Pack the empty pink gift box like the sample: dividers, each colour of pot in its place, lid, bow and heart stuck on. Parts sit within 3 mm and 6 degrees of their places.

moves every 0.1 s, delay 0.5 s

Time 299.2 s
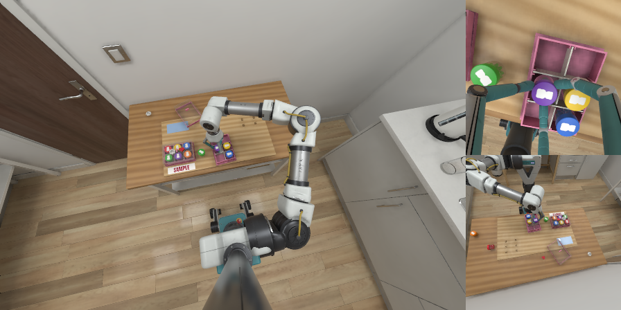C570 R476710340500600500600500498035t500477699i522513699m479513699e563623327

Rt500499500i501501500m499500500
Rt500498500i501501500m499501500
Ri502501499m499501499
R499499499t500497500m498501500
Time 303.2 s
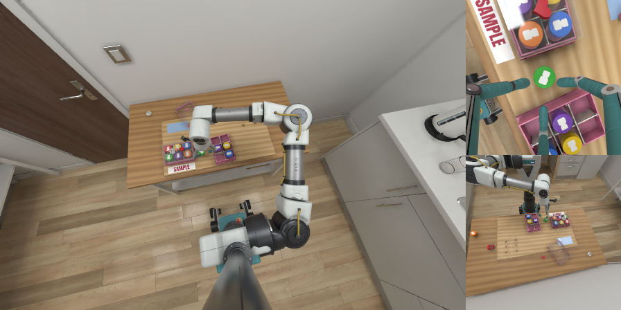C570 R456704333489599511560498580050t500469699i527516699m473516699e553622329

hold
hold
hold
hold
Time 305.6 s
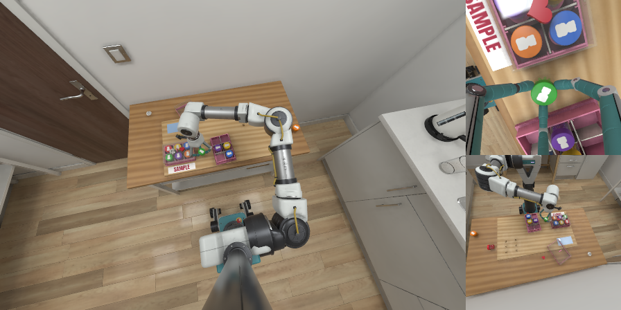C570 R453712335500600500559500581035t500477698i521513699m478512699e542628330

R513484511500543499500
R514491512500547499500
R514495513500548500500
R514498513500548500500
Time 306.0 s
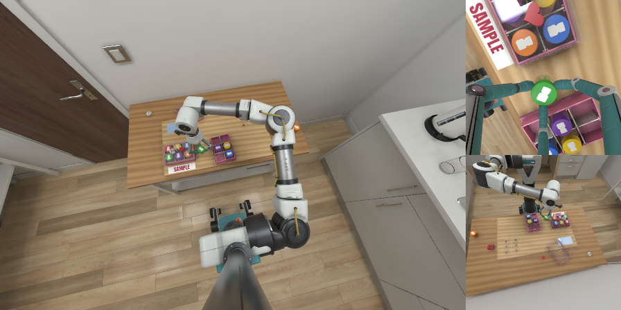C570 R454703336499600500566500575035t500477698i521513699m479512699e543624329

R514499512500548500500
R514499512500548500500e509492497
R514499513501549499500
R514498513501549500500
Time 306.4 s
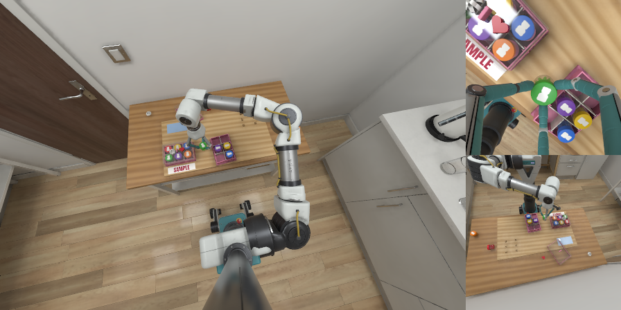C570 R458696338500600500592500540035t500477698i521513699m479512699e546618326

R514499512500549500500
R514499513500549500500
R514499513500548500500
R513498512500547500500
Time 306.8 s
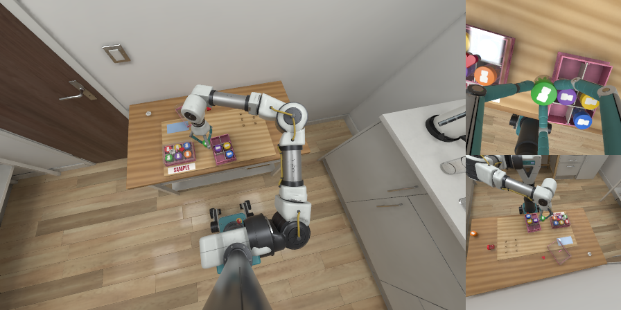C570 R462696342500600499600500496035t500477698i521513699m479512699e550616326

R513499511500546500500e506492496
R511499510500541499500e506493496
R510500509500535499500e505495497
R507502506500526500500e502498499
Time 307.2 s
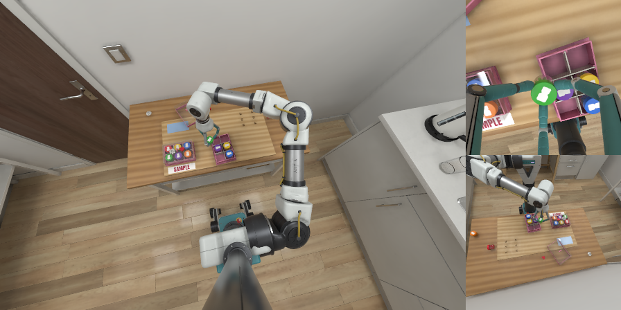C570 R466697347500600500584500446035t500477698i521513699m479512699e553614325

R505504504500518500500e504501500
hold
hold
R499500499
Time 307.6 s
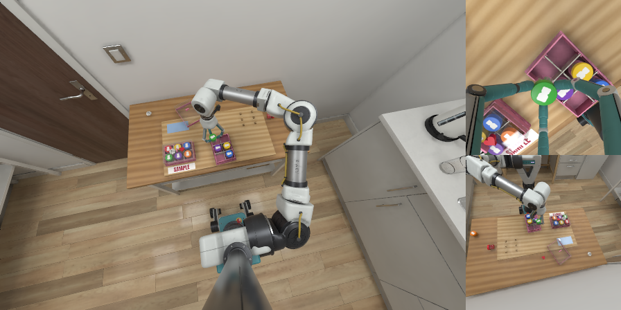C570 R471696352500600499543500410035t500477698i521513699m479512699e555612324

hold
hold
hold
hold
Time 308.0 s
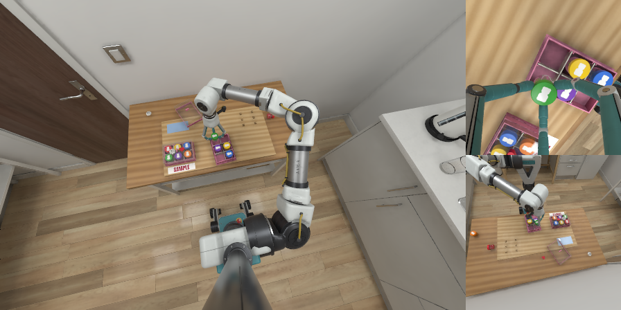C570 R473697354500600499520499402035t500477698i521513699m479512699e556611323

hold
hold
R500504499
R500509499501499500500
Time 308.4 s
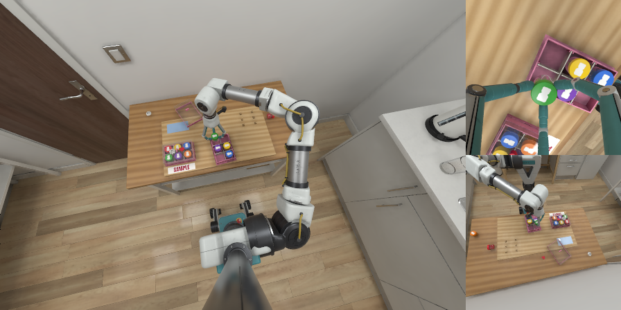C570 R473697354500600499519499402035t500477698i521513699m479512699e556611323

R500517500501498500500
R499522500
R499525500
R499526499
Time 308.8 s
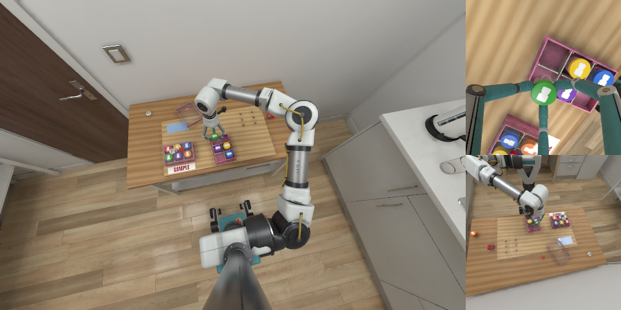C570 R473698354500600499519499402035t500477698i521513699m479512699e556611323

R499522499
R500517498
R500510499
hold
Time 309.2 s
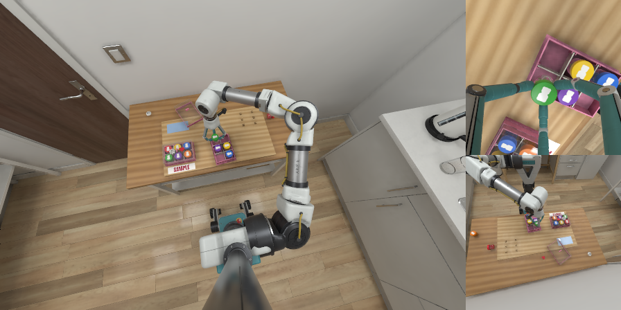C570 R473702354500600500520500402035t500477698i521513699m479512699e556613324

hold
hold
Rt500506499i490494498m511494497
Rt500502500i497498499m504498499
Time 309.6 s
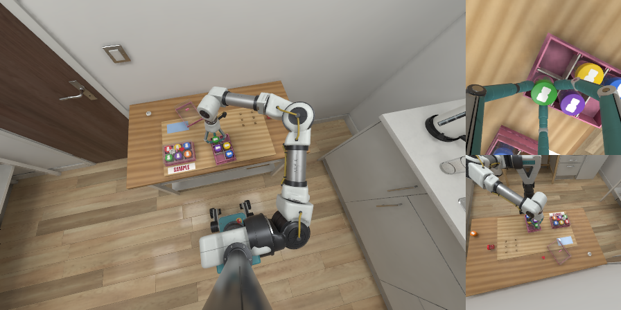C570 R473709354500600500521500402035t500477698i521513699m479512699e555616326

Rt500499500i501500500m499500500
Ri501501500m499501500
Rt500499500i501501500m498501500
Rt500498500i502502500m498501500
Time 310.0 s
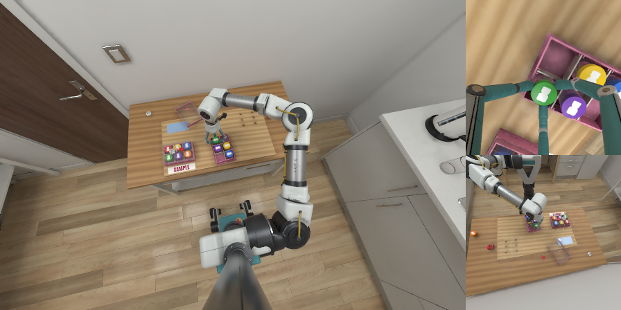C570 R473711354500600500521500402035t500477698i521513699m479512699e556617326

Rt500496500i503502500m497502500
hold
Rt500497500m498501500
R499497498t500498500i501500500
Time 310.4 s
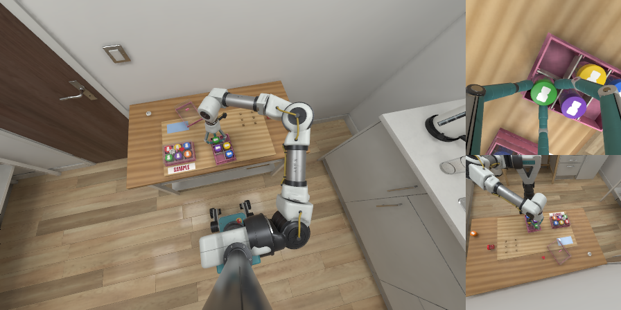C570 R473711354500600500521500402039t500475699i523513699m477513699e556617326

R499492498
R500485499
R503479501501501500500t500499500
R508477503503504501500
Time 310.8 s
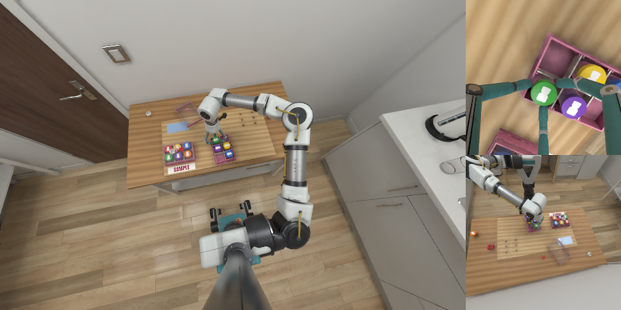C570 R473711354500600500521500402046t500471699i526515699m474515699e556617326

R520481508506509502500
R533488513510515504500
R547493520513522507500e554488484
R556497524515526509500e560489480
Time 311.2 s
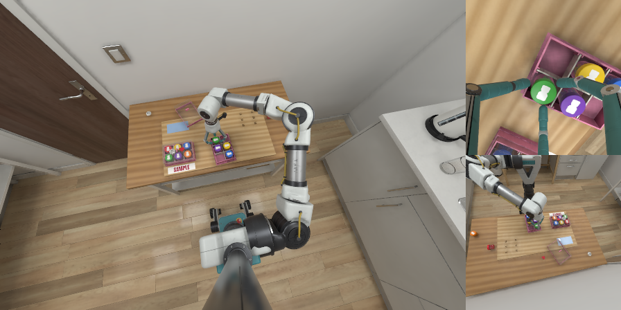C570 R473709354500600500521500402048t500470699i526515699m473515699e556616326

R561498527515529510500e563492477
R563499528513529510500e564505479
R563500530510530510500e559515482
R563500531507530508500e555519483
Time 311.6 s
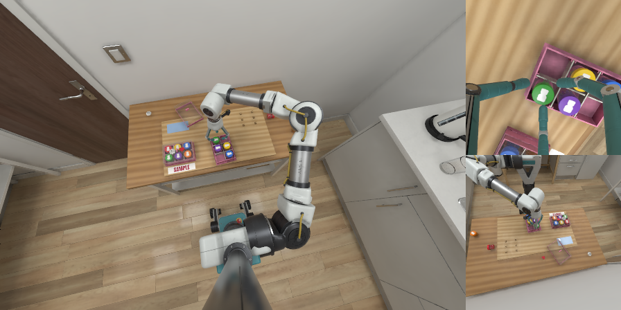C570 R478703357498600505513506401049t500469699i526515699m473515699e562612323

R562500531505530507500e548523485
R562499531503530506500e542526487
R562499532501530506500e535523488
R563499533499530506500
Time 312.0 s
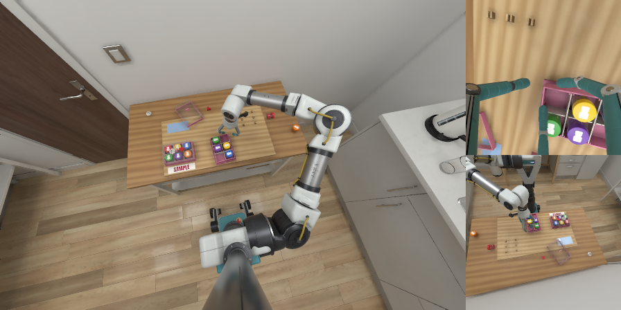C570 R495703367492597522483521404049t500469699i526515699m473515699e581610317

R563498533496530507500
R563498533492529508500
R564498535487529510500
R564498536483528511500
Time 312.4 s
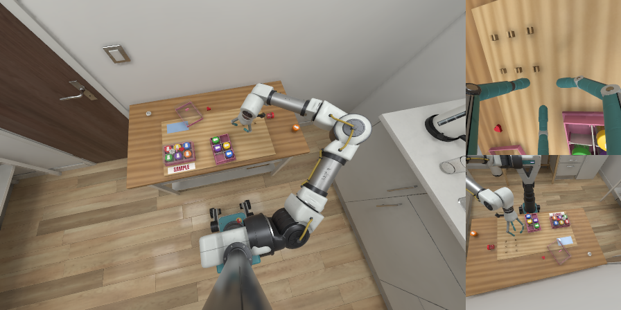C570 R514703377492595531452524416049t500469699i526515699m473515699e596616312

R563498535480528512500
R560498534478526511500
R552499530479523509500
R543501525482519507500
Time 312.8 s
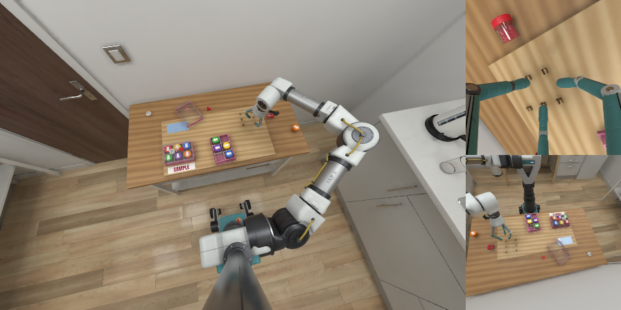C570 R534703388495595530426516435049t500469699i526515699m473515699e605622309

R530504517488514505500
R519505510492509503500
R509504504
R503502501
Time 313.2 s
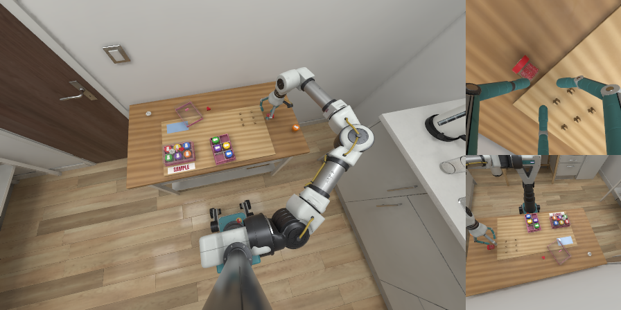C570 R554703398489599512409495459049t500469699i526515699m473515699e605628311

hold
hold
hold
hold
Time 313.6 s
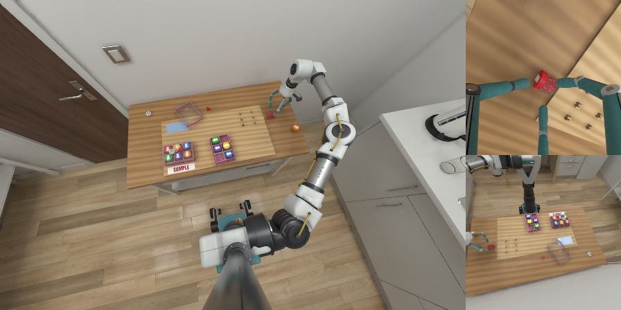C570 R565705404483599497404483477049t500469699i526515699m473515699e597633317

R498504498t500496500i504502500m496502500
R497510498i505503500m496503500
R496517497e499508502
R495522498m498501500e498509502
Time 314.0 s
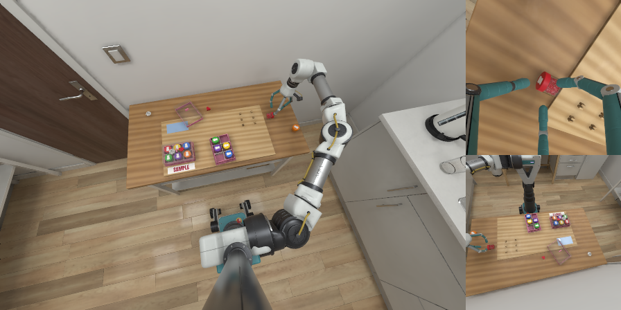C570 R566705404483598496404482479049t500469699i526515699m473515699e596634318

R495525497
R494526497500501500500
R495524497
R496519498
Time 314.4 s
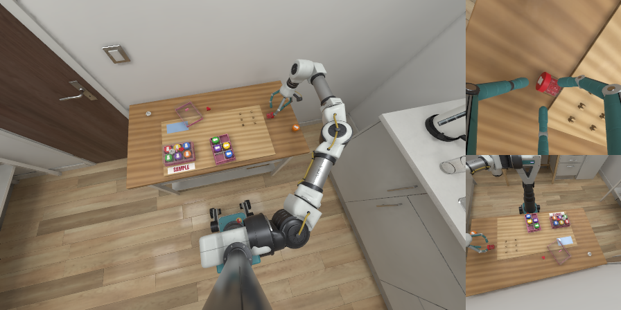C570 R565707404483598496404482479055t500466699i529517699m471517699e596635318

R497512498
hold
hold
hold
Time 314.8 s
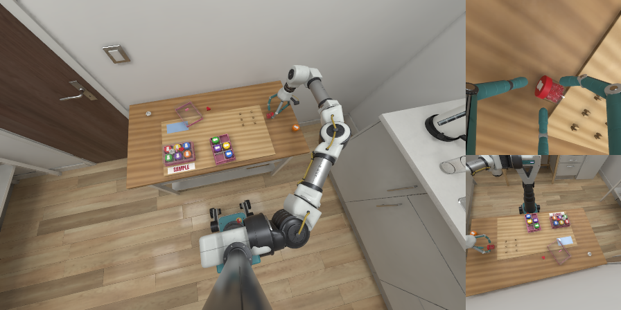C570 R564713404483598496404482479058t500465699i531518699m469518699e596637319

R499498498
hold
Rt500502500i498499500m502499500
Rt500507500i493496500m507496500
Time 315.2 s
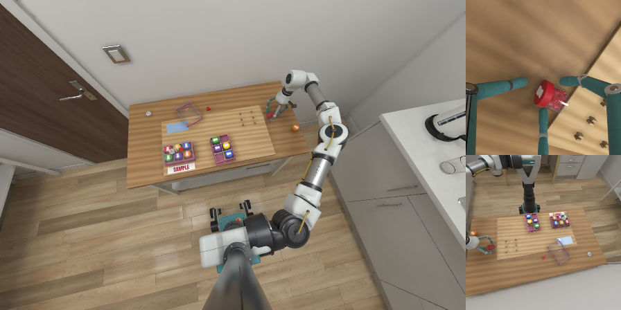C570 R563720404483598496404482480058t500465699i531518699m469518699e597639319

R499497498501500500500t500500501i499499500m502499500
Rt500504500i493496499m507496499
R499498498t500501500i499499500m502499500
Rt500505500i497498500m504498500
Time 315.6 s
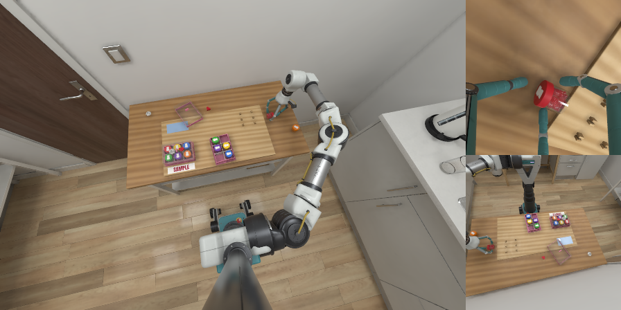C570 R563720404483598496404482480058t500465699i531518699m469518699e597639319

Rt500504501i501501501m499501501
Rt500501500i498499500m502499500
Rt500504498i492496498m508496498
Rt500507497i487493496m513493496
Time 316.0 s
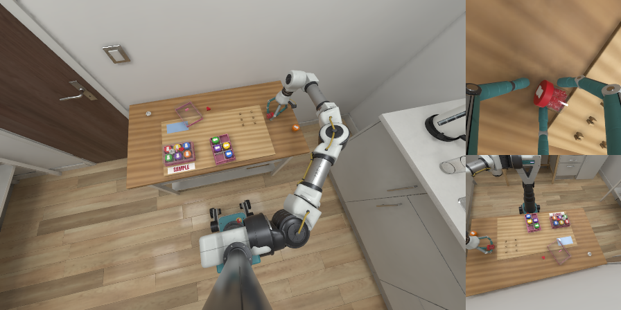C570 R563720404483598496404482480050t500468699i528516699m473515699e597639319

Rt500508498i486493497m514493496
Rt500505499i487495497
hold
hold
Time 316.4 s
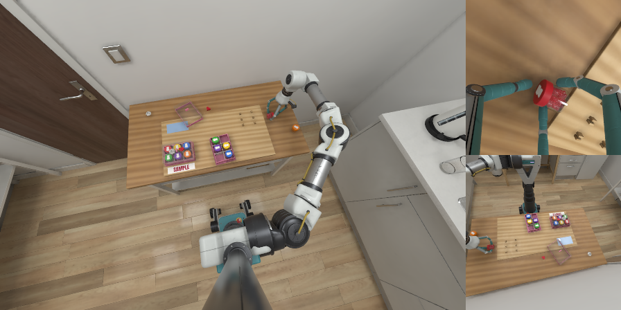C570 R563720404483598497404482480045t500473700i527515699m474514700e597639319

hold
hold
Rm512497497
R500498498i488498497
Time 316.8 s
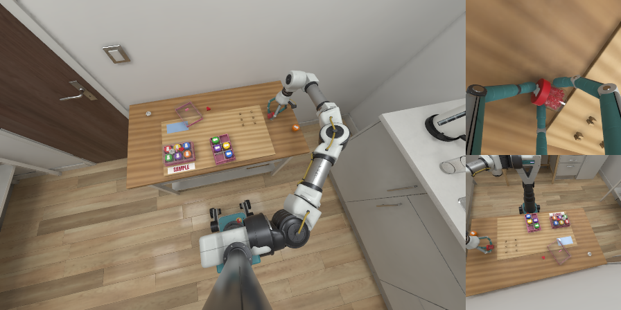C570 R563720404483598497404482480034t500481697i524510698m476509698e597639319

hold
Rm512498497
hold
hold
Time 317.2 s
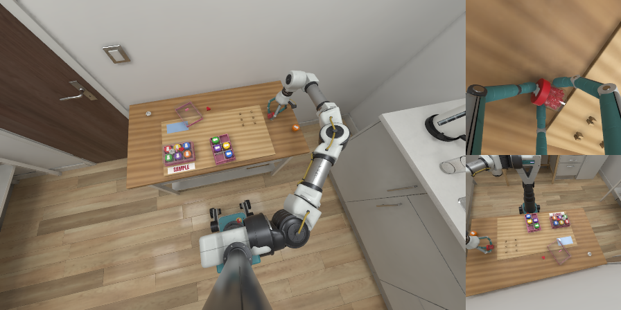C570 R563720404483598497404482480034t500481697i524510698m477509698e597639319

R499495499i488497497
R499493499
R498491499m513498497
R498489498
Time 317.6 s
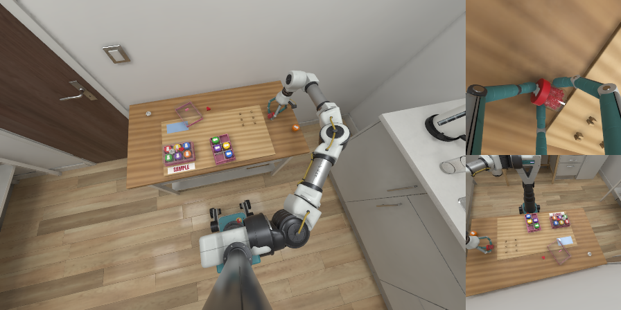C570 R563720404483598497404482480034t500481697i524510698m476509698e597639318

R499482498
R499474498500500499500
R500464497500500498500m512498497
R499458494501500495500
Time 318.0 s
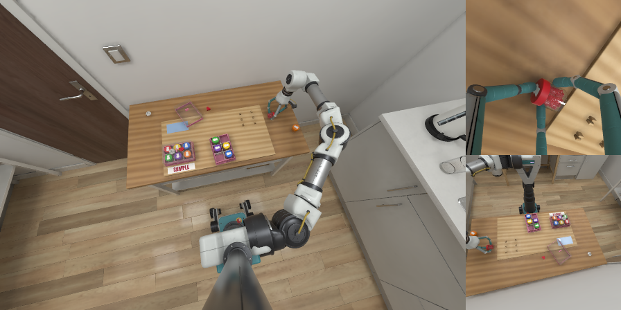C570 R563719404483598497404482480034t500481697i524510698m476509698e597639318

R500460488502500488500
R500465481504500480500e501474492
R500474475505500473500e499473492
R501483472506500469500e499479493
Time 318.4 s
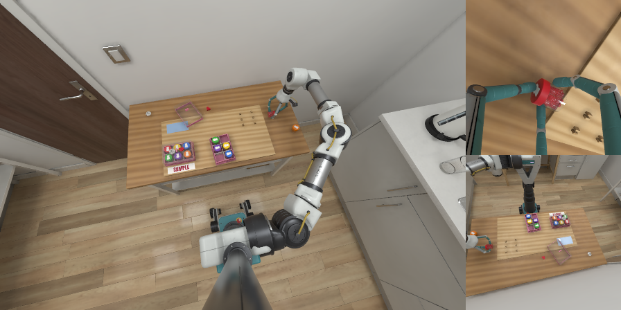C570 R563715404483598497404483480034t500481697i524510698m476509698e597637318

R501490471507500467500
R502495470507500466500
R502497470507500465500
R502499469507500465500
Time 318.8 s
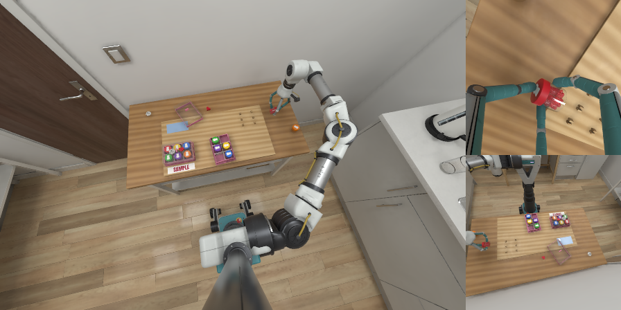C570 R564703401493600499402492480034t500481697i524510698m476509698e597629316

R502500469507500465500i488498497
R503501469507500465500
R503502470507500466500
R503504471507500468500
